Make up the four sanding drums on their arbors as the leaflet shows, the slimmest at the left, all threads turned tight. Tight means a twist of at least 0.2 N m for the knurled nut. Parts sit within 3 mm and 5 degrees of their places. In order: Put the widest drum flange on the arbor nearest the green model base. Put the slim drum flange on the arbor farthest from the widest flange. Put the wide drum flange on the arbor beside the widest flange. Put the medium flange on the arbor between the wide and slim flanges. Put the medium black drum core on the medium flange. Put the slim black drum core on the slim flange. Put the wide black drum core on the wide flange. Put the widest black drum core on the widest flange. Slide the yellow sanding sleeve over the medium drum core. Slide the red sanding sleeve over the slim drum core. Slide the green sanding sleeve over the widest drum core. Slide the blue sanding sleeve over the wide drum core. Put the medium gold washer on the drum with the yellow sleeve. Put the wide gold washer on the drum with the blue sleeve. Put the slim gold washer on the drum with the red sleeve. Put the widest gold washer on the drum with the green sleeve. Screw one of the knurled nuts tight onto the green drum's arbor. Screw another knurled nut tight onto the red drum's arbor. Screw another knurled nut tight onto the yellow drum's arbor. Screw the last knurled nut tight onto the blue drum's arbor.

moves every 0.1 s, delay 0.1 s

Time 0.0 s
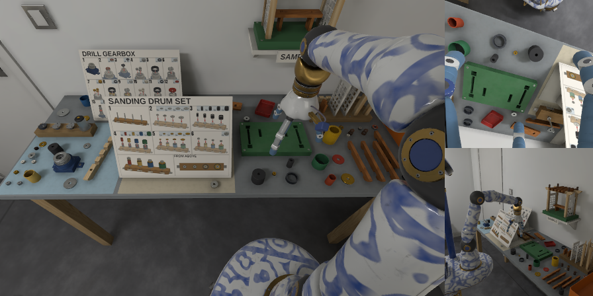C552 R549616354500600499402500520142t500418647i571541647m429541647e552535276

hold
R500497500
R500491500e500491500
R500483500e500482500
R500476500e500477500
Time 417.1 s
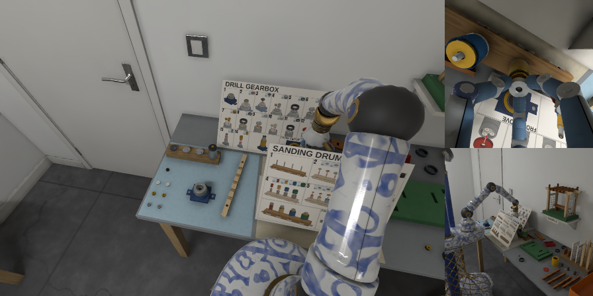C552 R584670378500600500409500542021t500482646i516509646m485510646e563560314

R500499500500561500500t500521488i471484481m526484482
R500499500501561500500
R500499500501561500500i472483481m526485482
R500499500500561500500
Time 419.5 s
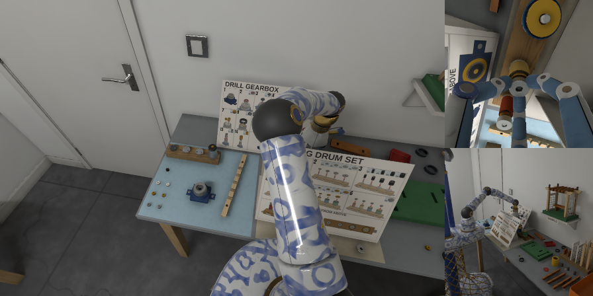C552 R584670378500600500461500408021t500482646i517509647m485509646e529577326

Rt500506498i492495497m507496497
Rt500499500i501500500m499500500
Rt500499500i501500500m499501500
Rt500498499i501501499m499501499
Rt500498499m498501499
Rt500496500i502502499m497502500
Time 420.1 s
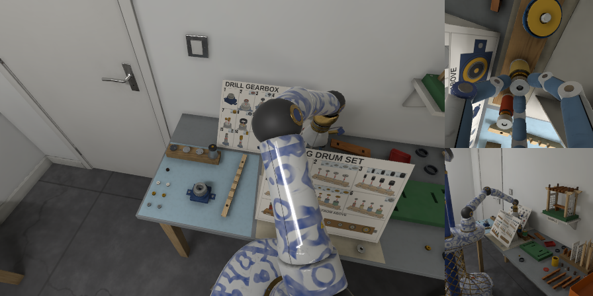C552 R584670378500600500462500408026t500479646i520511647m484511646e529576326

Rt500498500
R501500499500495500500
R501500499500475500500i502501500m498501500
R501500500500453500500t500499501m497500501
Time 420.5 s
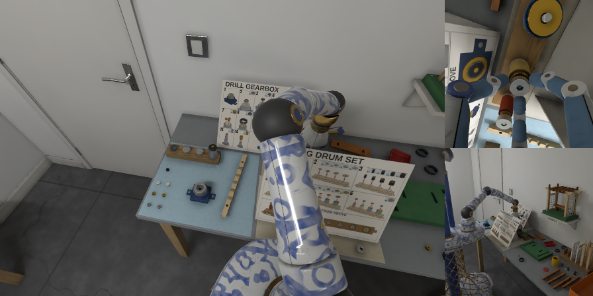C552 R584670378500600500468500405031t500477645i521512647m481512646e530575326

R500500500500442500500t500498501i501500500m497500501e511489496
R500499500500439500500
R500499500499439500500
R501499500500439500500
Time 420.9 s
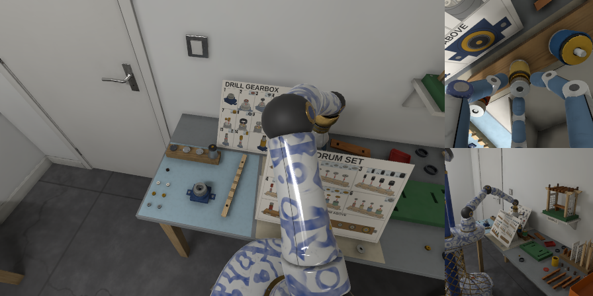C552 R584670378500600500549500413034t500475646i522513647m478512647e535571324

R501500500500439500500
R500500500500439500500
R500499500500440500500e513492495
R500499500500440500500
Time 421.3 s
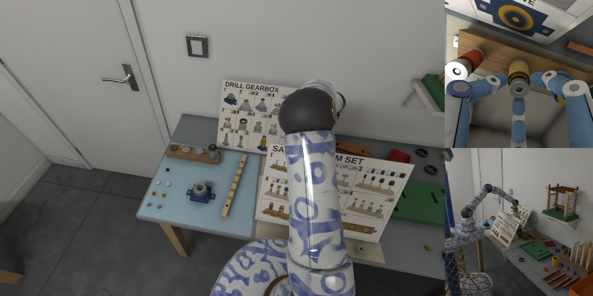C552 R584670378500600500599500484035t500475646i523512647m478512647e542566321

R500499500500440500500
R501500500499439500500
R501500500499439500500
R500500500500439500500
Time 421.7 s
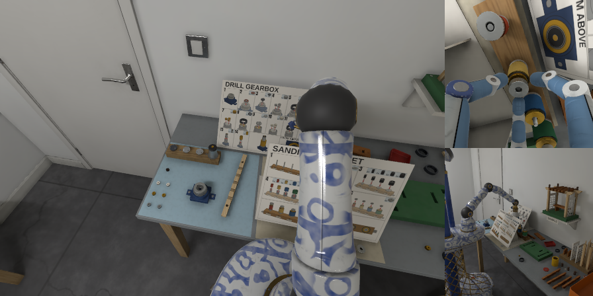C552 R584670378500600500575500566035t500475646i523512647m478512647e549563319

R500499500500439500500
R500499500500440500500
R500500500500440500500
R500500500500439500500
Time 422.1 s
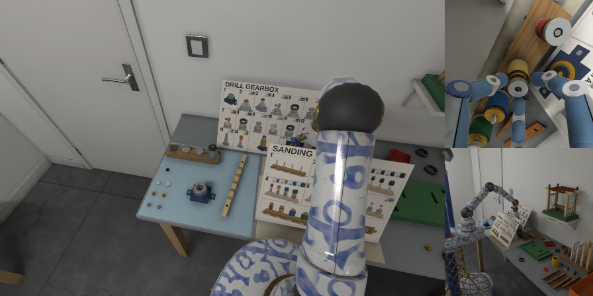C552 R584670378500600500495500600035t500475646i523512647m478512647e556561316

R500500500499440499500e513499496
R501500500499439499500
R500500499500439500500
R501499499500439500500
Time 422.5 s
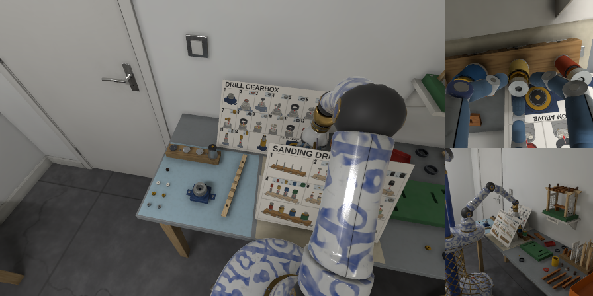C552 R584670378500600500419500559035t500475646i523512647m478512647e563560314

R500499500500440500500
R500500501499444500500
R500500500500465500500
R500500499500486500500
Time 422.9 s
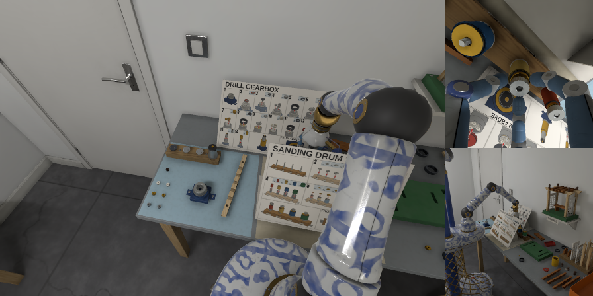C552 R584670378500600500402500481035t500475646i523512647m478512647e569561313

hold
hold
Rt500502500i497499500m503499500
Rt500504500i495498500m505498500
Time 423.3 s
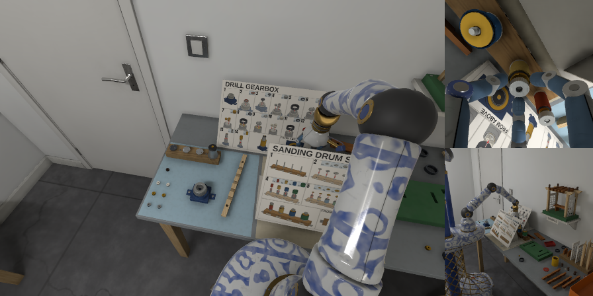C552 R584670378500600500403500476034t500475646i522512647m479512647e569561312

Rt500504500
Rt500504500i496497500m505497500
Rt500504500i496497500m504497500
Rt500504500i499500500m500499500
Rt500504498i493497497m507496496
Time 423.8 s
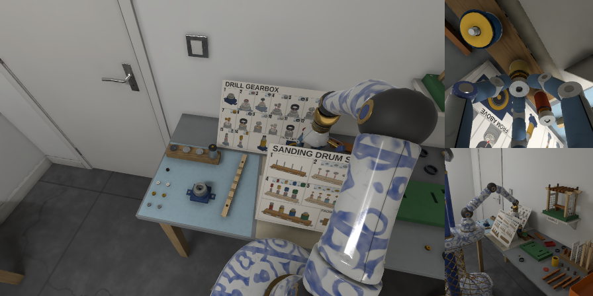C552 R584670378500600500403500476024t500481647i518510647m483510647e569561312

Rt500512494i482490490m518490490
Rt500520489i473484482m528484481
Rt500522488i472483480m529483480
R500499500500504500500t500521488i472484480m529484480
R500499500500525500500
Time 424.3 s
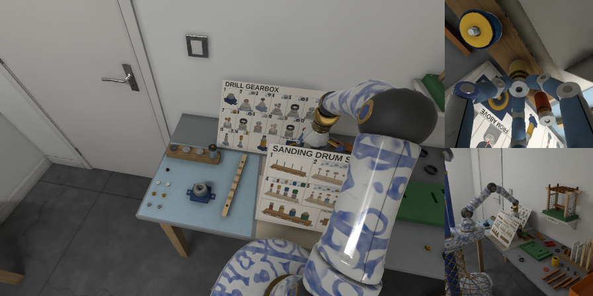C552 R584670378500600500403500476020t500482646i516509646m484508646e569561313

R500499500500547500500m528485480e483499505
R500499500501559500500t500518490i474487483m525486483
R500499500501560500500t500520489i472486481m528484481
R500499500500560500500
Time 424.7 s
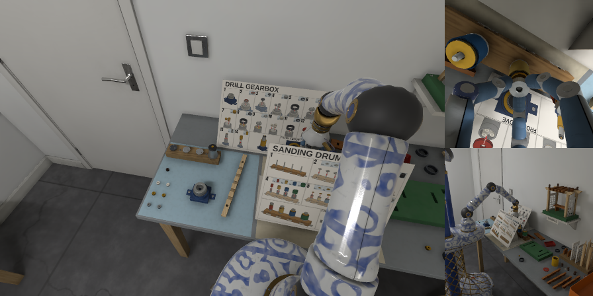C552 R584670378500600500409500542020t500482645i517508646m485509646e563560314

R499499500500561500500
R499499500500561500500i471486481
R499499500500560501500
R499499500500560500500
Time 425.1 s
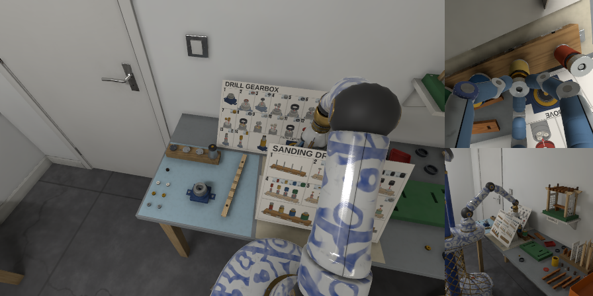C552 R584670378500600500476500597020t500482646i517508646m485509646e556561317

R499499501501561500500
R499499501501561500500e481505506
R500499501500561500500
R499499501500561500500
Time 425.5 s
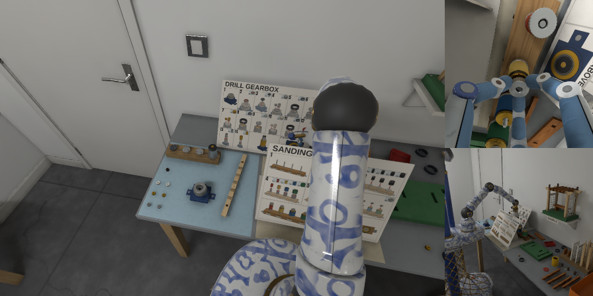C552 R584670378500600500560500580020t500482646i516509646m484509646e548563319

R499499501501561500500
R499499500501561500500
R499499500500561500500
R500499501500560500500e482510507
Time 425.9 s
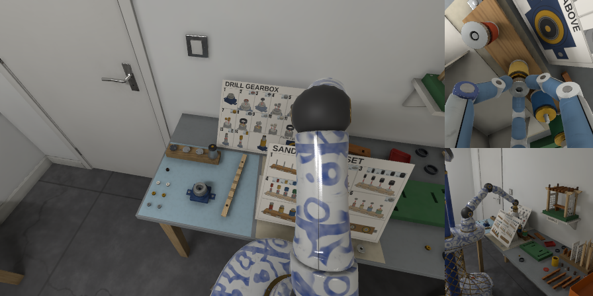C552 R584670378500600500600500504020t500482645i516509646m484509646e542566321

R500499501500561500500
R499499500501561500500
R500499500501562500500
R499500500500561500500
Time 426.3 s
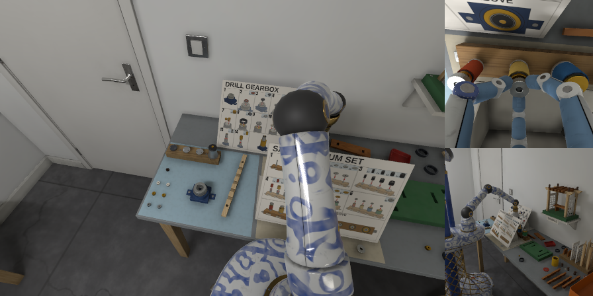C552 R584670378500600500565500424020t500482645i516509646m485509646e535571324

R499500500500560500500e484514506
R499500500500561500500i471487480m528484480
R499500500500556500500
R499499500500537500500
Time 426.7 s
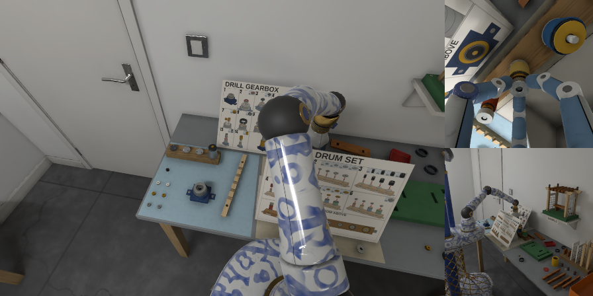C552 R584670378500600500484500401020t500482645i517509646m485509646e530576326

hold
R500500499500502500500
hold
Rt500515492i476490486m521487486
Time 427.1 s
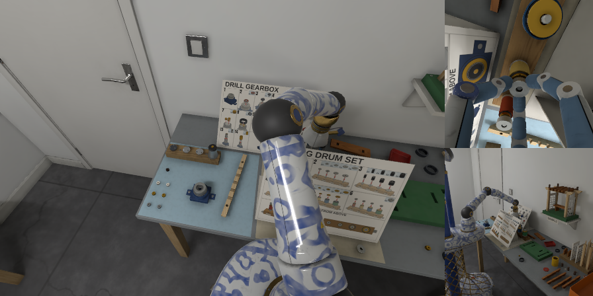C552 R584670378500600500462500407020t500482645i517509646m485509646e529577326

R499499500t500505498i491496497m508496497
Rt500499500i501500500m500501500
Rt500499500i501501500m499501500
Rt500499499i501501499m499501499
Rt500498499i501501499m498501499
Rt500496500i502502500m497502500
Ri502502500
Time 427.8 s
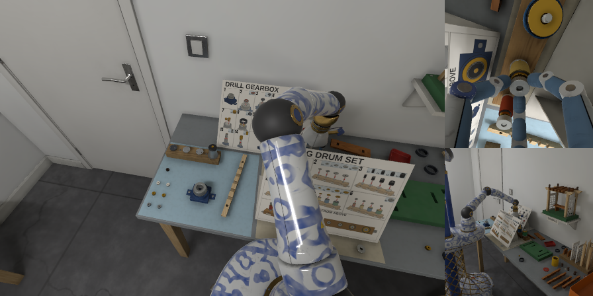C552 R584670378500600500462500407027t500479645i520510646m483511646e529577326

Rt500499500
Rt500499500m497501500
R500500499500496500500t500499501
R500500499500475500500i500501500
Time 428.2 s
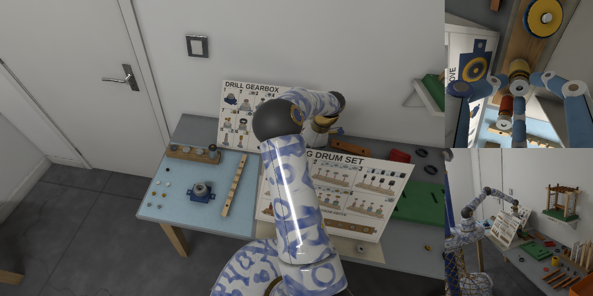C552 R584670378500600500464500407033t500476646i522512647m479512646e529576326

R501500500500453500500t500499501
R501499500500442500500e511489496
R501499500500440500500
R500500500500439500500
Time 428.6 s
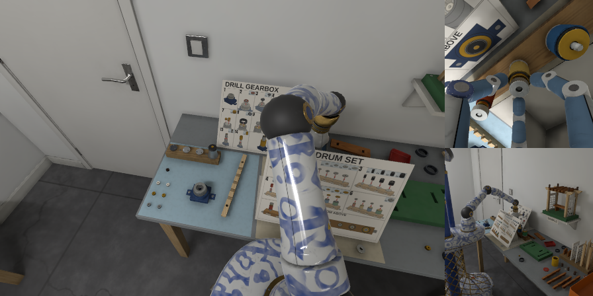C552 R584670378500600500539500408034t500475647i522513647m478513646e534572325

R500499501500439500500
R500499500500439500500
R500499500500439500500
R501500500500440500500
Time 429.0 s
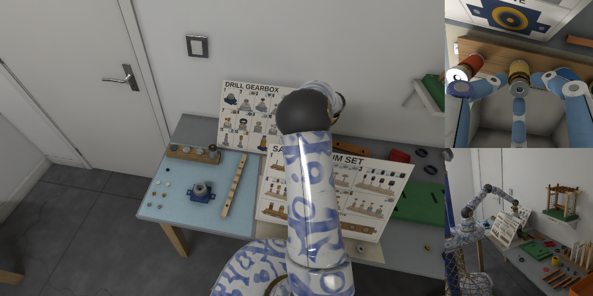C552 R584670378500600500596500473034t500475647i522513647m478513646e541567322

R500500500500440500500e513493495
R500499500500440500500
R500499500500439500500
R501499500500439500500
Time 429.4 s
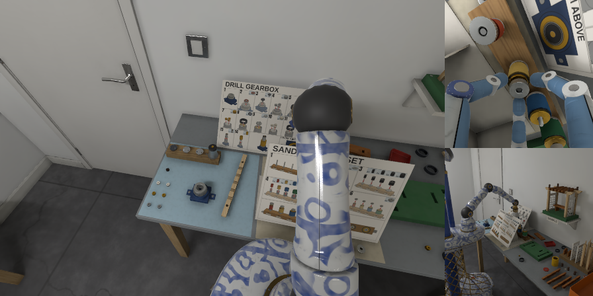C552 R584670378500600500582500557034t500475647i522513647m478513646e547564320

R501500500499439500500
R500500500499440499500
R500500500500440500500
R500500499500439500500
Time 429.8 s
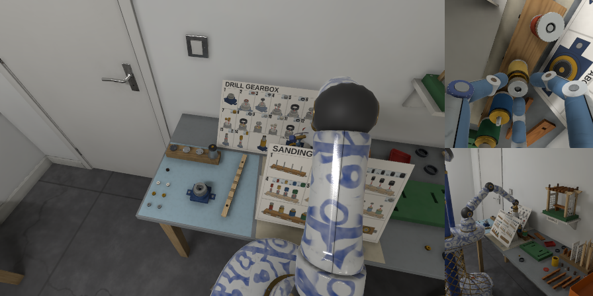C552 R584670378500600500506500600034t500475647i522513647m478513646e554562317

R501499500500440500500
R500499500500440500500
R500500500499439500500e513499496
R500500500499439499500
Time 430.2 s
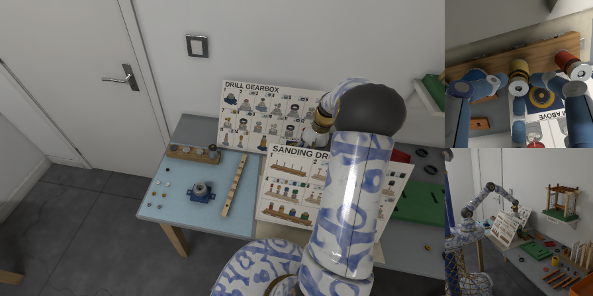C552 R584670378500600500426500568034t500475647i522513647m478513646e561561315

R500500500500440500500
R500500499500439500500
R501500499500443500500
R500500500500463500500
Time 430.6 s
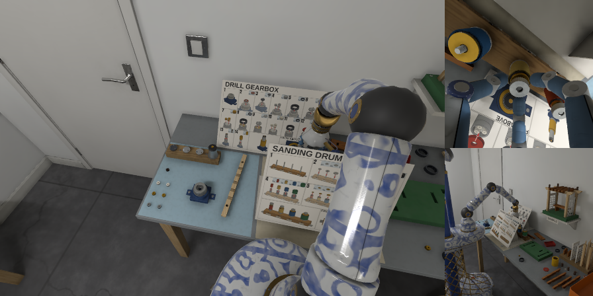C552 R584670378500600500401500488034t500475647i522513647m478513646e568561313

hold
R500500500500498500500
hold
Rt500503500i498498500m502499500
Rt500505500i496497500m504498500
